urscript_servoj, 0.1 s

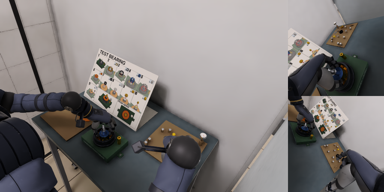R joints -15 45 38 123 70 -89 -19, 380 -420 1026, 0 -1 -100, 91 41 0, 59, tips 15 -6 124, 15 94 125, 6 44 75, -10 40 67, -21 39 60. L joints 36 9 -66 103 18 -76 33, 441 -102 903, 0 0 -100, -77 64 0, 39, tips 16 -19 125, 24 -72 125, 5 -72 125, -10 -43 56, -22 -42 51. Torso joints 780. Base. Camera 20 -510 1568, 70 37 -62, 51 -86 6
servoj([-0.2601, 0.7815, 0.6589, 2.1535, 1.2172, -1.5542, -0.3229]) # right
rq_move(97) # right
set_thumb([0.015, -0.006, 0.124]) # right
set_index([0.015, 0.094, 0.125]) # right
set_middle([0.006, 0.044, 0.075]) # right
set_ring([-0.010, 0.040, 0.067]) # right
set_little([-0.021, 0.039, 0.060]) # right
servoj([0.6332, 0.1655, -1.1479, 1.7968, 0.3226, -1.3210, 0.5736]) # left
rq_move(153) # left
set_thumb([0.016, -0.019, 0.125]) # left
set_index([0.024, -0.072, 0.125]) # left
set_middle([0.005, -0.072, 0.125]) # left
set_ring([-0.010, -0.043, 0.056]) # left
set_little([-0.022, -0.042, 0.051]) # left
set_torso([0.780])
set_base([0.000, 0.000, 0.0000])

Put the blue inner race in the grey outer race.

servoj([-0.1692, 0.8356, 0.4991, 2.0005, 1.2929, -1.4980, -0.5288]) # right
rq_move(138) # right
set_thumb([0.015, 0.007, 0.124]) # right
set_index([0.015, 0.081, 0.125]) # right
set_ring([-0.010, 0.040, 0.066]) # right
servoj([0.6363, 0.1663, -1.1449, 1.7991, 0.3275, -1.3246, 0.5718]) # left
rq_move(142) # left
set_thumb([0.016, -0.016, 0.125]) # left
set_index([0.024, -0.075, 0.125]) # left
set_middle([0.005, -0.075, 0.125]) # left
set_little([-0.021, -0.041, 0.051]) # left
